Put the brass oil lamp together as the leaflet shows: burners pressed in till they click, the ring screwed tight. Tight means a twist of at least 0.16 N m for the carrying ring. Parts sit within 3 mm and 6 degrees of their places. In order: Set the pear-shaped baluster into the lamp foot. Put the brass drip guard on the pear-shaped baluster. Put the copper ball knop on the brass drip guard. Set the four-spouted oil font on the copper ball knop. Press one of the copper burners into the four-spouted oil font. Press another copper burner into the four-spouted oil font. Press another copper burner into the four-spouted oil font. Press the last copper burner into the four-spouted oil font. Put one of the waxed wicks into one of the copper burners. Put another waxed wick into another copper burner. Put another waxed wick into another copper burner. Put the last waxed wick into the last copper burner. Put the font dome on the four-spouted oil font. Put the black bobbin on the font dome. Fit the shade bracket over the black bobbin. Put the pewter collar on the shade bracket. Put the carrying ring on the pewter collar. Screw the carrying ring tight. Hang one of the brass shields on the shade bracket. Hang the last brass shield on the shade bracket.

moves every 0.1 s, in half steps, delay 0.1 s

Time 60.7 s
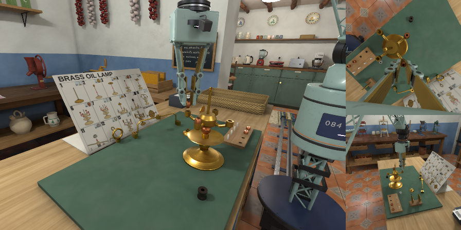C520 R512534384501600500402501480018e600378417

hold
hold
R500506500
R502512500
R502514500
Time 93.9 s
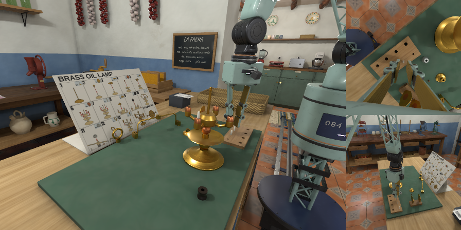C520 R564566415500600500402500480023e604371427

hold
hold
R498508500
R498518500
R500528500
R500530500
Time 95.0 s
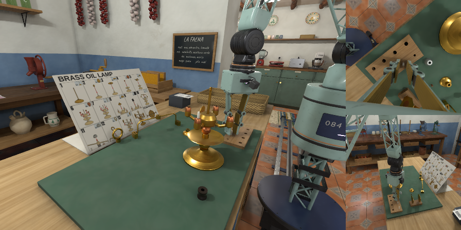C520 R564575415500600500402500480023e598377425

R500498502500500500477
hold
R500500500
hold
hold
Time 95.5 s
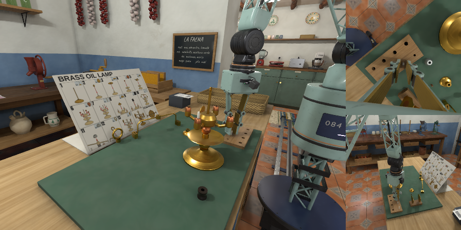C520 R564574415500600500402500480014e598377425

hold
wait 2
R500488500
R500476500
R502460500
R500450500
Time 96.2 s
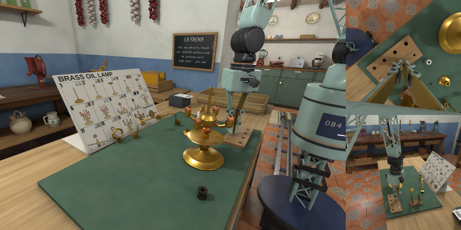C520 R564572415500600500402500480006e600376426

R500432500
R498416500
R496404497
R491402495
R472408484
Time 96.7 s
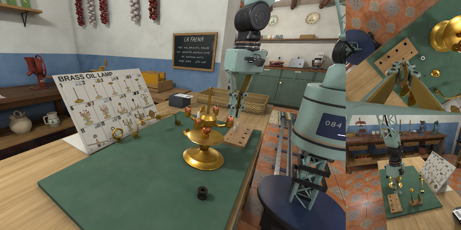C520 R563553415499600500402499480006e614362430

R451420471
R433438460
R420454453
R412470450
R410478447
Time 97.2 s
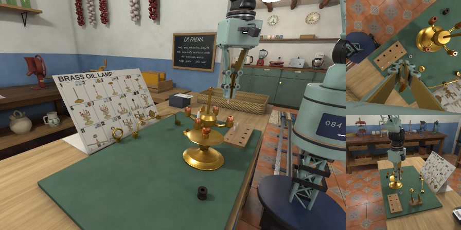C520 R550533407501600501402501480006e621357430

R408484447
R408484447
R409486445
R411486445
R416492450
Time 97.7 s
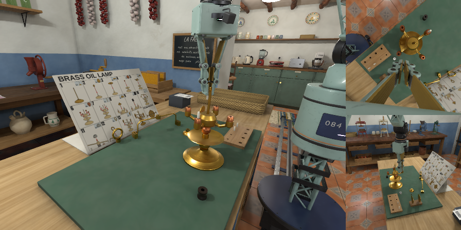C520 R527527394502600501402502480006e610367423

R427500458
R455512474
R479522489
R496522497
R498516500
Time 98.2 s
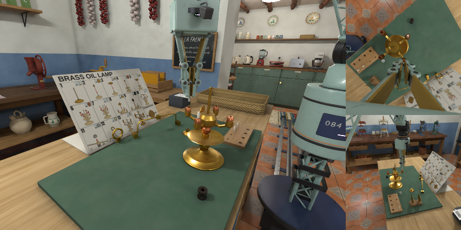C520 R512528385502600501402502480006e602376418

hold
R500502500
hold
hold
R500502500
R500506500
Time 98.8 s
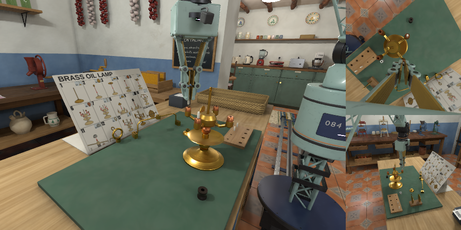C520 R512530385500600500402500480006e602376418

R500508500
R500510500
R502510500
R500512500
R500512500
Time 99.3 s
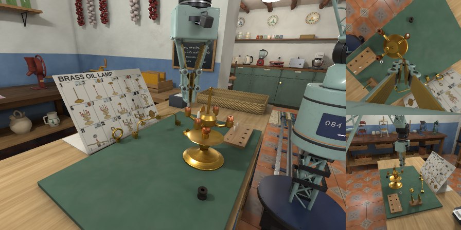C520 R512532385500600500402500480006e601377418

R500510500
R500510498
R500510498
R500510498
R500506500
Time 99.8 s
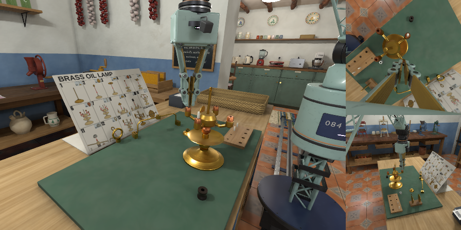C520 R512535385500600500402500480006e600378417

R500502500
hold
hold
R500500500500500500514
R500500500500500500511
hold
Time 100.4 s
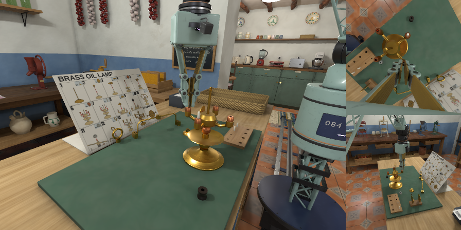C520 R512535385500600500402500480006e600378417

hold
hold
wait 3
R500488500
R504476503
R517456510
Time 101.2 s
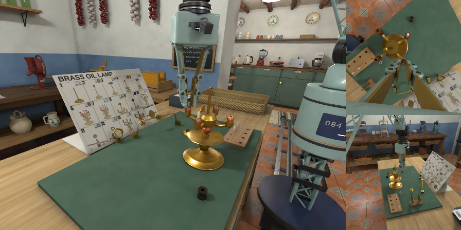C520 R512535385500600500402500480017e600378417

R531452522
R555474538
R572510550500500500503
R581532558500500498503
R581534558
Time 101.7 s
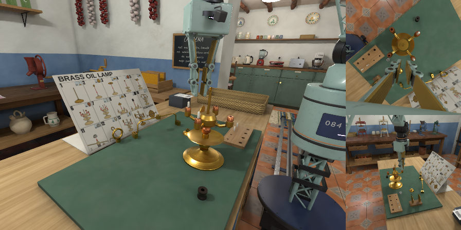C520 R523529392499600500402499480017e609368422

R579536555
R581536556
R581536556
R579536555
R579536555
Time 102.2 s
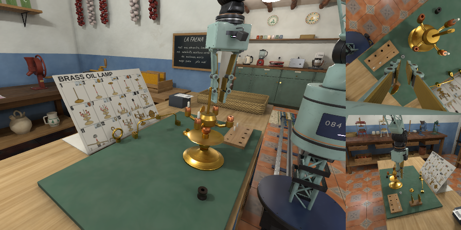C520 R544538407499600499402499480020e616361429

R579536555503500496503
R578540553503500496503
R574550551
R559564542
R542574530
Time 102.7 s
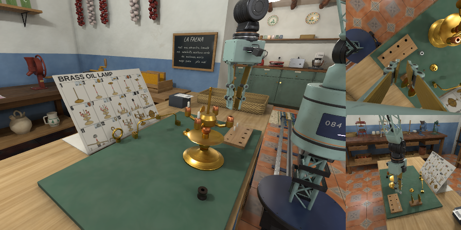C520 R565549422499600499402499480023e617359435

R520572513
R508558503
R502538500
R500520500
R500508500
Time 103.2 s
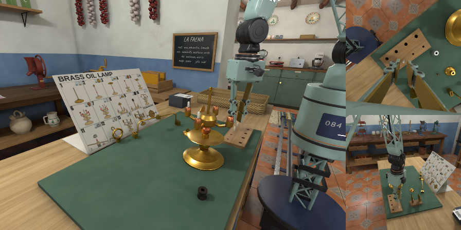C520 R571566425501600500402501480023e605368434

hold
hold
R500508500
R500518500
R498528500
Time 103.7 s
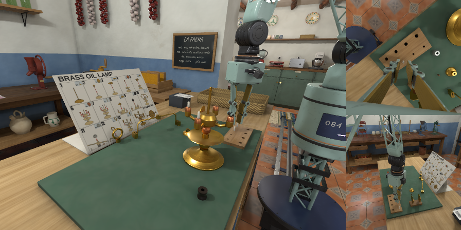C520 R571567426500600500402501480023e604370433

R500532500
R500528500
R500520500
R500510500500500502500
hold
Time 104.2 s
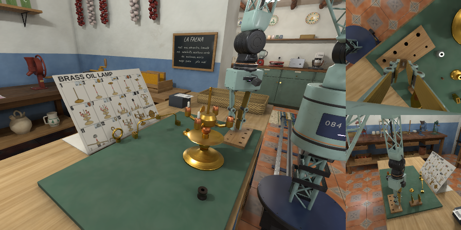C520 R571574425501600500402501480023e598375432

hold
R500500500500500500477
hold
hold
hold
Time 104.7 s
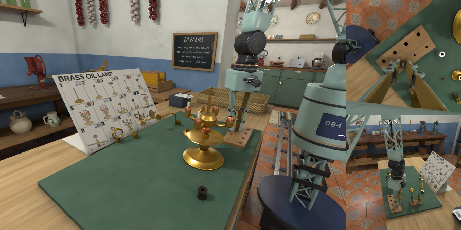C520 R571575425500600500402500480023e598375432

hold
hold
hold
hold
R500486500
R500472500
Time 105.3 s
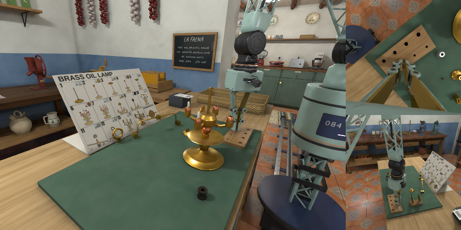C520 R571575425500600500402500480006e598375432

R502458500
R497450495
R487440476
R475438450
R465442429
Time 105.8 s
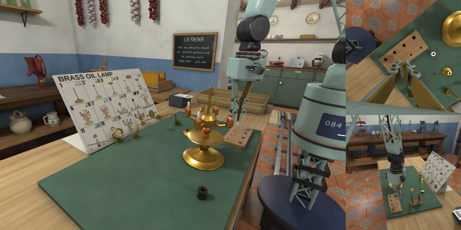C520 R569561422499600500402499480006e607367433

R459448418
R459450414
R457450413
R457448413
R457448413
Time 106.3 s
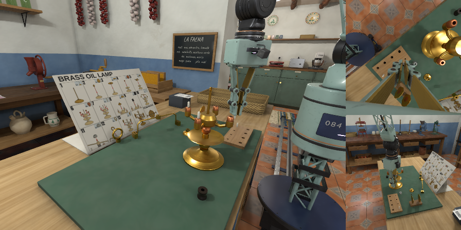C520 R559547401500600502402501480006e616362423

R459448414
R459450414
R457450413
R457450413
R459454418
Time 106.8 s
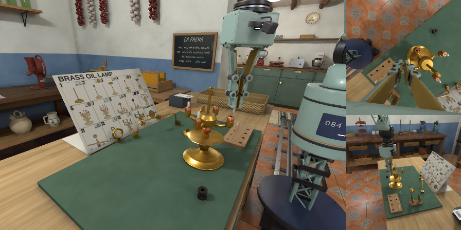C520 R548533378501600501402501480006e620362414

R464464426
R476490452
R489514478
R497522495
R500514500
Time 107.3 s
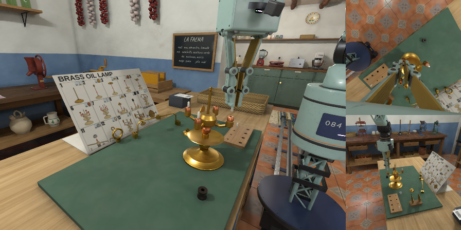C520 R541529365501600501402501480006e619366407

R500506500
hold
hold
hold
R500502502
R500506502
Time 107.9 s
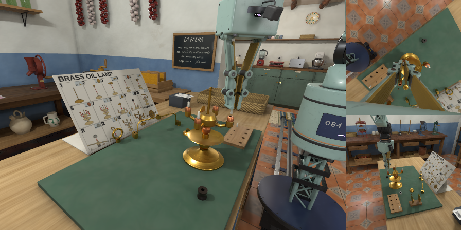C520 R541530365500600500402500480006e618366407

R500510502
R500512500
R500512500
R500510500
R500510500
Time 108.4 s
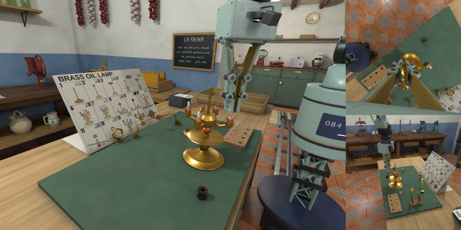C520 R541533365500600500402500480006e617367407

R500510500
R500512500
R502510500
R502508500
hold
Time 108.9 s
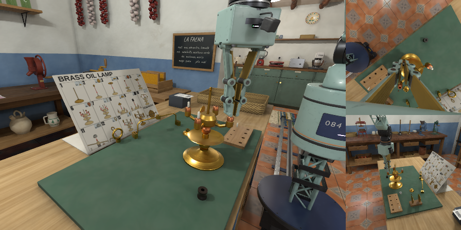C520 R542536365500600500402500480006e616369406

hold
hold
R498500500500500500514
R500500500500500500511
R500500500
hold
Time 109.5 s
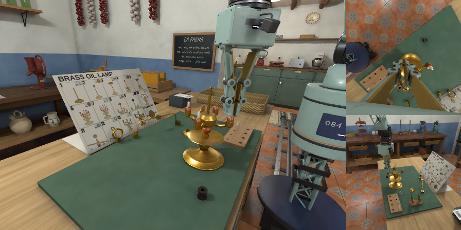C520 R541536365500600500402500480007e616369406

hold
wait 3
R500488500
R502474502
R510458517
R519456539
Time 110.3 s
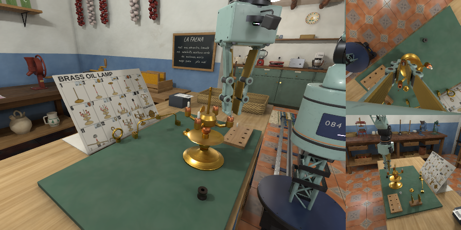C520 R542533366500600500402500480017e617367407

R532484563
R542520578500500500503
R543544585500500498503
R545544587500500498503
R543544585502500498503
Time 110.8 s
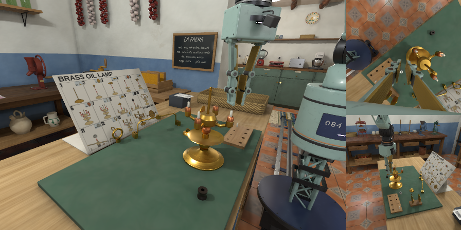C520 R550532382499600499402499480017e622360416

R545544585
R545546585
R545546585
R543544585
R543544585502500498503
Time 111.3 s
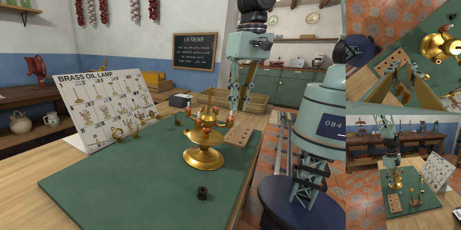C520 R562545405500600499402499479020e620359426

R543546585502500498503
R543546583
R543544583
R542544578
R530544559
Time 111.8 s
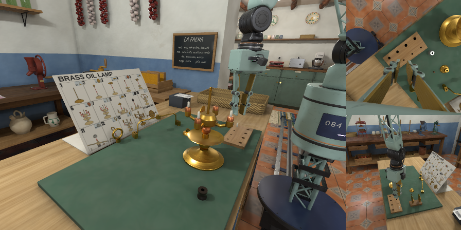C520 R573557427500600498402500479023e613362437

R517542535
R508532513
R501522504
hold
R500502500
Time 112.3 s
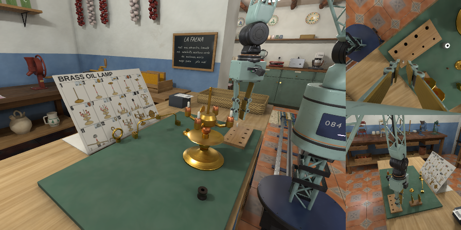C520 R577566436500600499402500479023e606367441

hold
hold
R500510500
R500518500
R500528500
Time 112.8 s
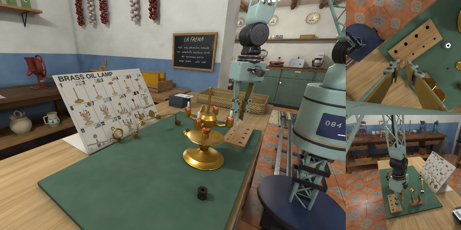C520 R577567436500600500402500480023e605368441

R500532500
R500530500
R500522500
R500510500
hold
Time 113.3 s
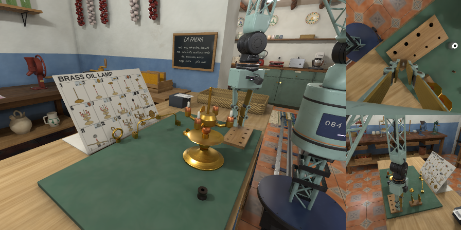C520 R577574436501600500402501479023e598374440

hold
R502498500500500500477
R500500500
R500500500
hold
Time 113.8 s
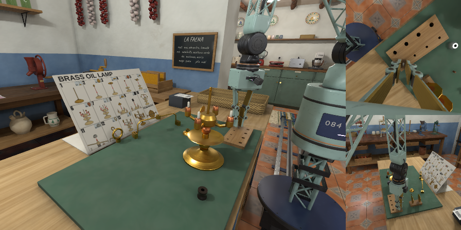C520 R577575436500600500402500479008e598374440

hold
hold
R500488500
R500476500
R500460500
R496452497
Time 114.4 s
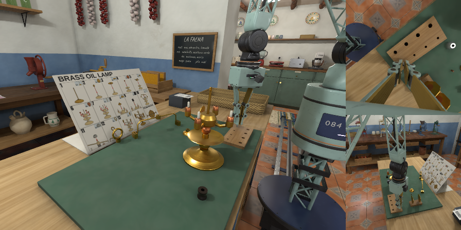C520 R578571436500600500402500479006e600372440

R486442482
R468438465
R453440447
R444446438
R439448431500500500500
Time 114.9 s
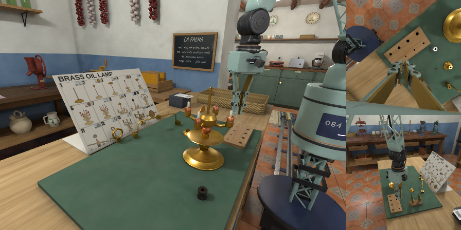C520 R570556428501600500402501480006e612362438

R439448431
R439448431
R439448431
R439448431
R439446431
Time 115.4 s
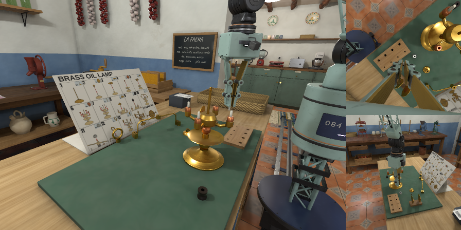C520 R554542410501600501402501480006e618360430

R439448431
R441450433
R444456436
R451464445
R467490463
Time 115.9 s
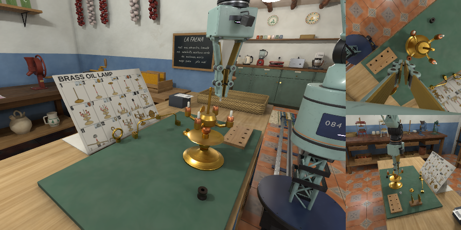C520 R540528393501600501402501480006e618361423

R484514484
R496522497
R500514500
R500506500
R500504500
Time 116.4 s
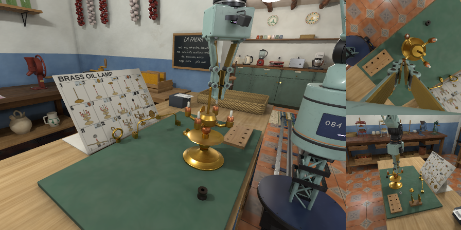C520 R537530390500600500402500480006e616364421

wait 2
R500502500
R500506500
R500510500
R500512500
R500510500
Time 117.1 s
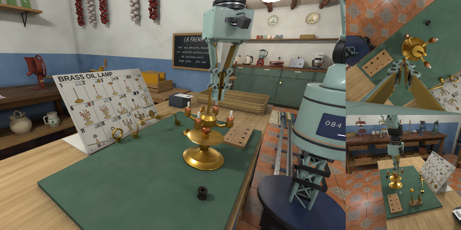C520 R537531390500600500402500480006e615364420

R498510500
R500510500
R500512500
R500510498
R500510498
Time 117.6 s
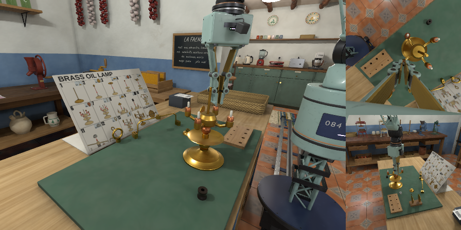C520 R537534390500600500402500480006e613366420

hold
R500502500
R500500500
hold
hold
